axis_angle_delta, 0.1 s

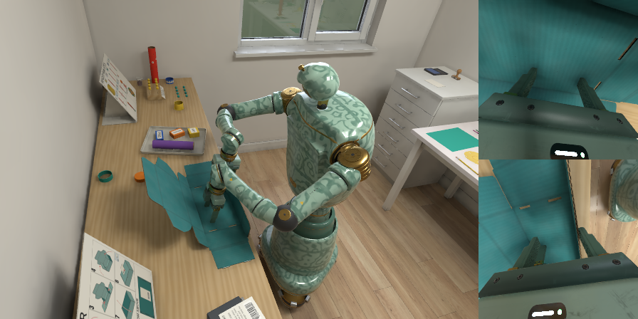R 487 -57 81, 20 0 -98, -98 1 -20, 75. L 568 54 17, 21 0 -98, 0 100 0, 79. Base. Camera 792 873 972, -30 -72 -62, -94 33 6

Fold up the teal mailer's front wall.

right position: 3.6 -0.1 -0.8; rotation: 0.06 0.99 -0.12 2.5; gripper: 7.5
left position: -0.1 0.1 -0.9; rotation: -0.05 0.88 -0.47 0.5; gripper: 8.0
base: 0.0 0.0 0.0
